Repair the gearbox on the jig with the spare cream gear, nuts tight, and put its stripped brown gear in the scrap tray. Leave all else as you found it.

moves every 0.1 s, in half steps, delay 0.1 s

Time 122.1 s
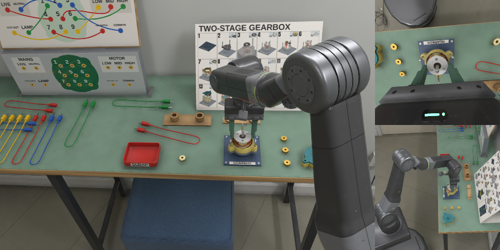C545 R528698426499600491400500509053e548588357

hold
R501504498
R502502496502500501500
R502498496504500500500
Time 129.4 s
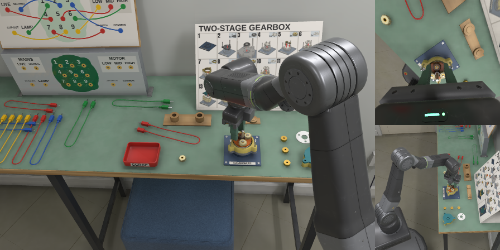C545 R524699428500600500557500582032e546587355

hold
hold
R501498498500500500468
hold
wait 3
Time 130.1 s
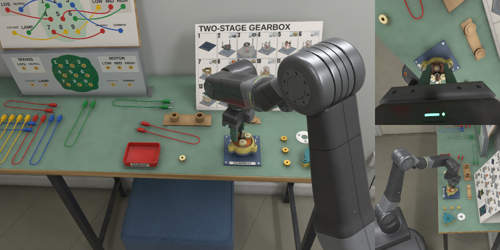C545 R524699428500600500557500582022e546587356

hold
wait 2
R501494498
R501486498
R501472498
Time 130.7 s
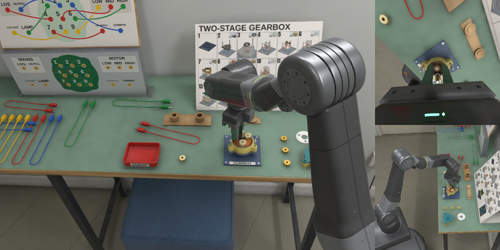C545 R524698428500600500557500582021e547587355

R501462498
R501456498
R501458498
R501470498
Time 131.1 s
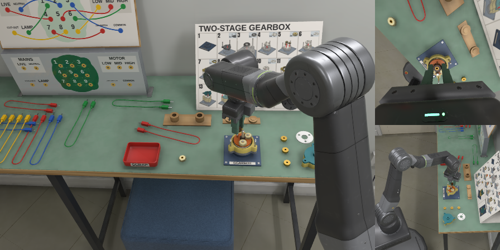C545 R524690428500600500557500582021e549584351

R501480498
hold
R501496498
hold
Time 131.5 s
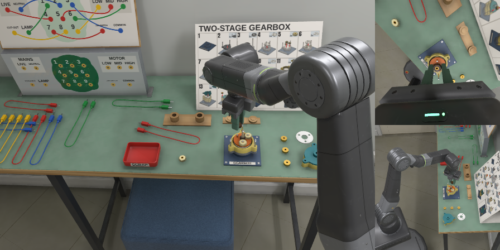C545 R524687428500600500557500582021e549584350

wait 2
R490498497500498500500
R472498497500494500500
R446500496500490500500
R421500495500488500500
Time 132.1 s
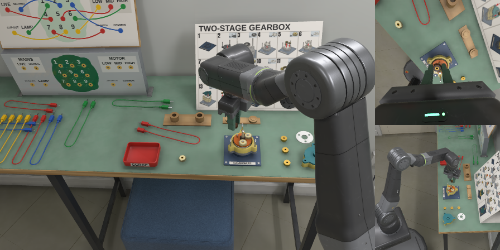C545 R518687427500600500554500584021e546585351

R401508491500484500500
R389522492501478503500
R385538492501474503500
R385550492499470502500
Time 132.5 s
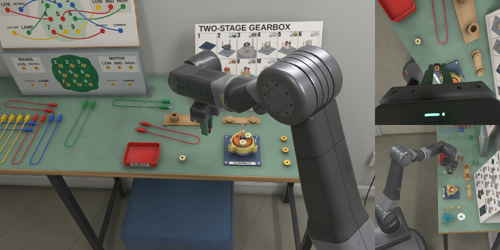C545 R494692426500600500540500592021e534591354

R385544492500468500500
R387528492502470501500
R387512492501472503500
R387502492501476503500
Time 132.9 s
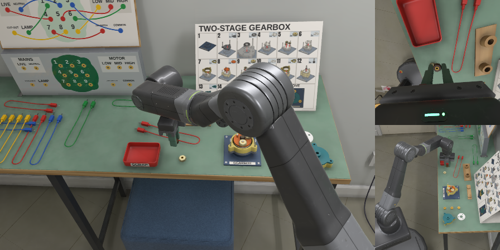C545 R472699425501600500521500598021e522599357

R397500494499482502500
R413498493499486502500
R439498495501490503500
R463498497502494501500
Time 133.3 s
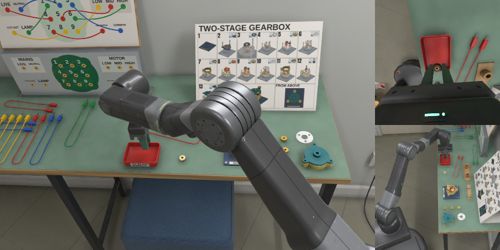C545 R451700424500600500507500600021e510609358

R485498499
hold
hold
hold
hold
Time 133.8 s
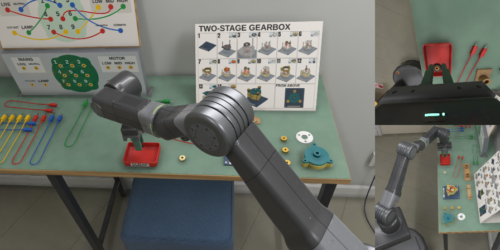C545 R447700424500600500506500600021e507612358

hold
hold
R504496500
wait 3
R496498500
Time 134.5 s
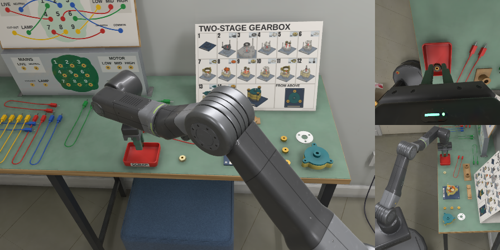C545 R448699424500600500506500600021e507611358

R488500501
R486510502
R487522502
R496542500
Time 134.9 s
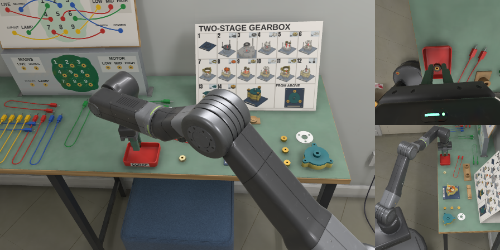C545 R444702424500600500506500600021e504615359

R500554500
R503544499
R503528499500500500514
R503510499
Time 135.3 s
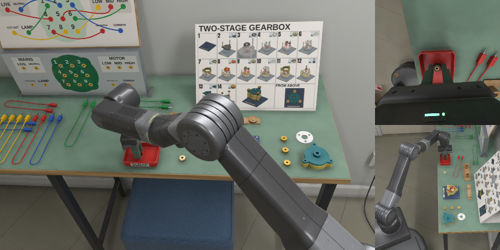C545 R444712424500600500506500600021e502618361

hold
hold
hold
hold
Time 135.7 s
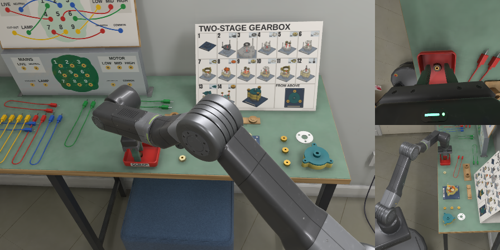C545 R444712424500600500506500600035e502618361

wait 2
R501490498
R501480498
R503466499
R503456499
R503460499
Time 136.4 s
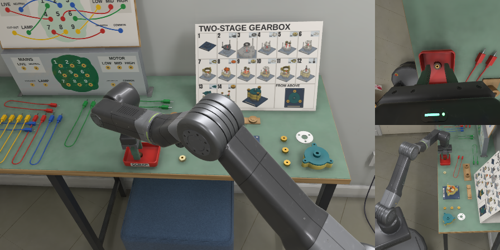C545 R444707424500600500506500600035e504616360

R504474497
R513488496
R528494494500502500500
R554496492500506500500
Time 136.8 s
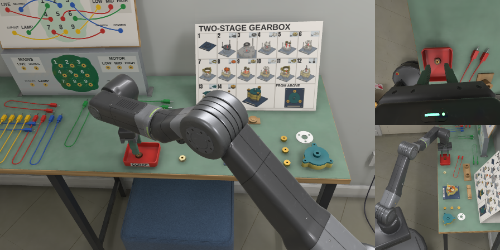C545 R445703424500600500506500600035e505614359

R576498488500508500500
R596496485500510500500
R606498483500512500500
R601498483500512500500
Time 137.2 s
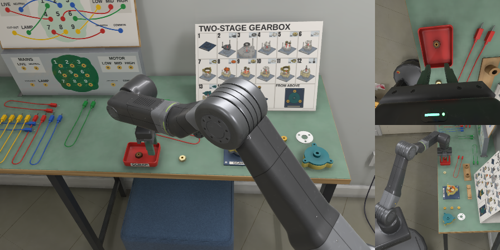C545 R463702422500600500513500599035e517601356

R587498485500510500500
R560498489500506500500
R537498494500504500500
R517498498
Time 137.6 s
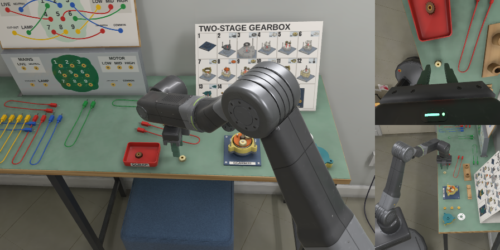C545 R478702419500600500519500598035e524596354

R507498499
hold
hold
hold
R501498498500508500500
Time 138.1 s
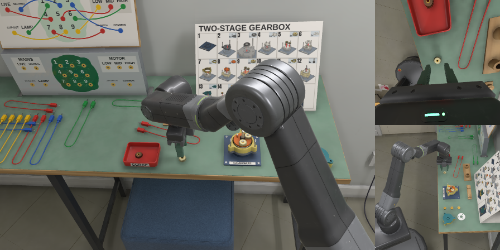C545 R480703419500600500520500598035e525595354

R500500500500518500500
R500508500500522500500
R500518500500520500500
R501534498500512500500
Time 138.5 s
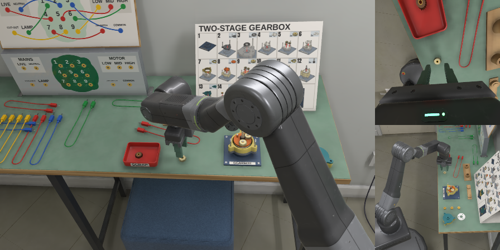C545 R480705419500600500533500594035e524596355

R501544498
R501540498
R503524499
R503510499
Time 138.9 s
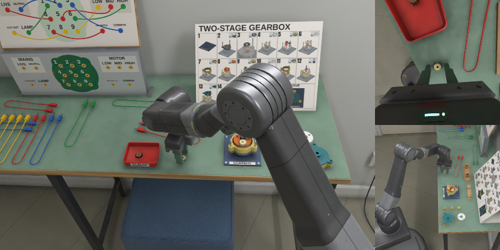C545 R480712419500600500535500594035e522599357

hold
hold
R503498499500500500465
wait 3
R501498498
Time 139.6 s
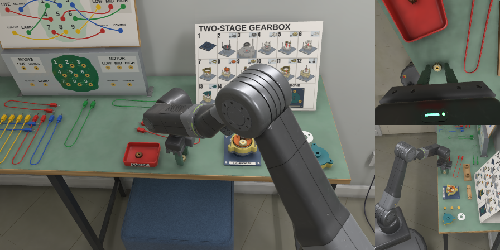C545 R480713419500600500535500594035e521599357

hold
hold
hold
R503492499
R503486499
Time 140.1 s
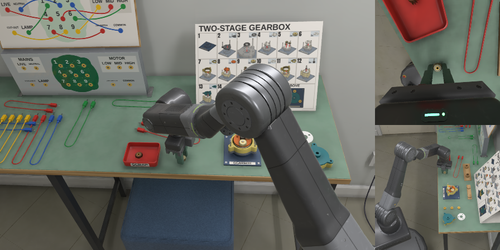C545 R480713419500600500535500594023e521599357

R503474499
R503464499
R501458498
R501460498
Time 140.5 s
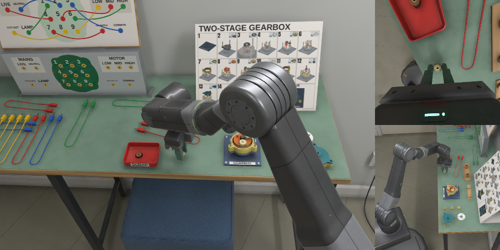C545 R480706419500600500535500594023e524597355

R503470499
R503482499
R503490499
hold
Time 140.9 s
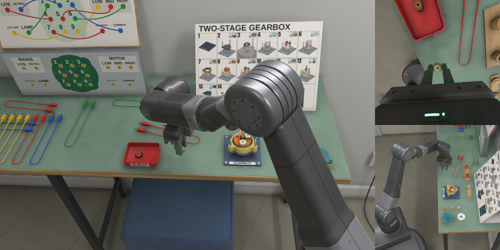C545 R480702419500600500535500594023e525595354

hold
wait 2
R512486499
R526470502500504500500
R548448507500508500500
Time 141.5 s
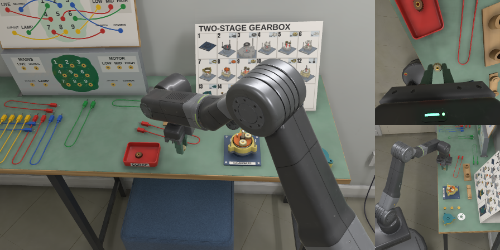C545 R482699419500600500536500593023e527594353

R568436513500510500500
R588444517500512500500
R601464519500516500500
R605482519500518500500
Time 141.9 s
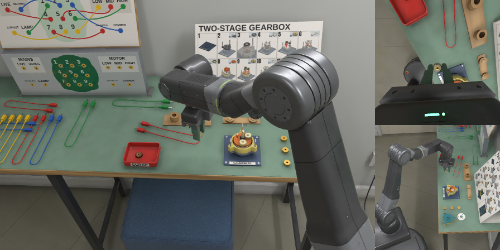C545 R500688423500600500545500589023e539587350

R603492518500518500500
R594498515501514498500
R578498511501510498500
R553498507500508500500
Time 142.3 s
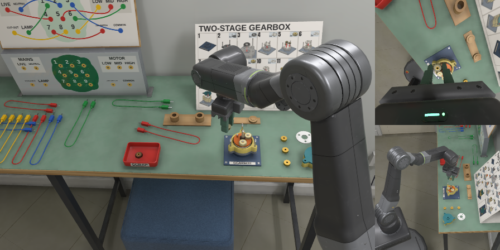C545 R518687426500600500553500585023e546585350

R533498506500506500500
R515500501
hold
hold
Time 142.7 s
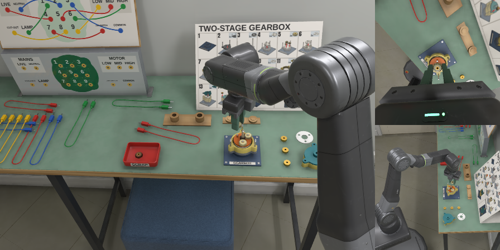C545 R524687428500600500556500583023e549584351

R501498498
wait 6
R499498497
hold
hold
hold
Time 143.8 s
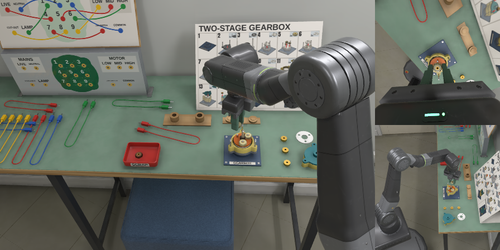C545 R524687428500600500556500583023e549584350

R502504496
R502510496
R502520496
R501526498
R501530498
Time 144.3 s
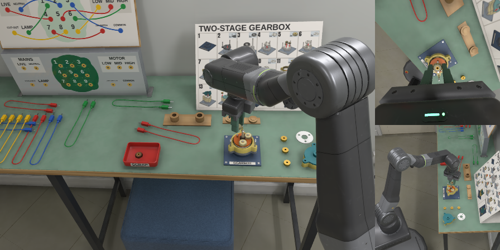C545 R524690427500600500556500583023e549584351

R502530496
R501522498
R501512498
R501504498
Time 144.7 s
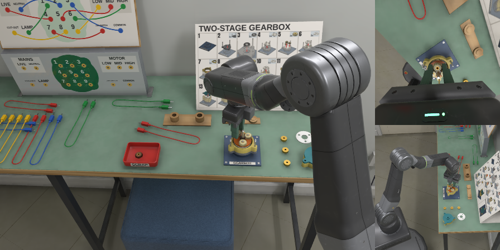C545 R524696427500600500556500583023e547586354

R501502498
hold
hold
R501502498
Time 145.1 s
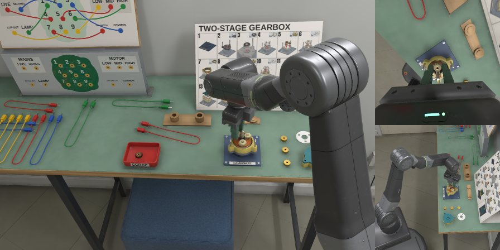C545 R524697427500600500556500583023e547586354

R501508498
R501512498
R501510498
hold
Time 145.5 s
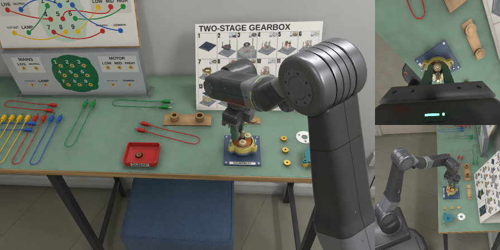C545 R524699427500600500556500583023e546587355

hold
R503500499
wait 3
R501498498500500500514
R501498498500500500510
hold
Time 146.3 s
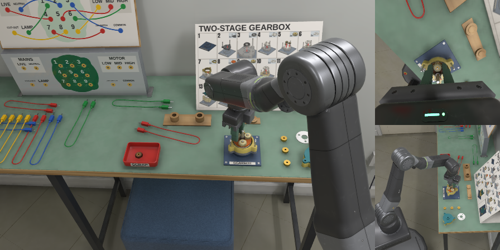C545 R524700427500600500556500583023e546587355

hold
hold
hold
hold
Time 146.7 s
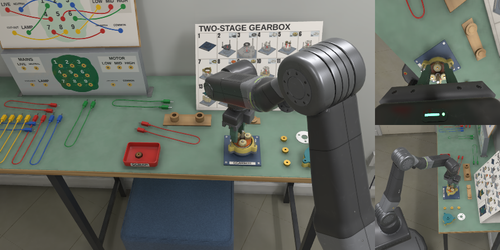C545 R524700427500600500556500583033e546587355

hold
R501490498
R501478498
R501460498
R501448498
R501454498
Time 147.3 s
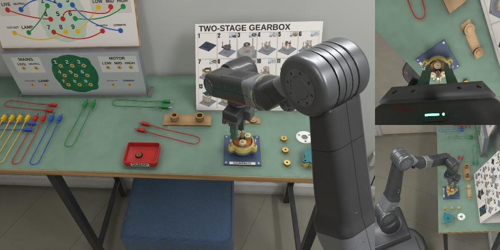C545 R524693427500600500556500583033e548585352

R503470499500496500529
R515486501500472500500
R532494503500444500500
R563498506500420500500
